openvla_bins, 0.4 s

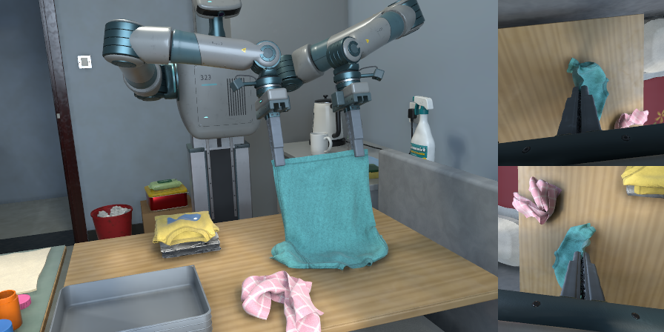R 72 -11 1124, 13 99 -7, -23 10 97, 3. L 277 -35 1176, 13 99 -6, 23 -9 -97, 3. Base. Camera 478, -5 -97 -23

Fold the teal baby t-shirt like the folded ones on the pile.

122 152 164 134 128 129 6 122 151 164 133 127 130 5 128 128 128
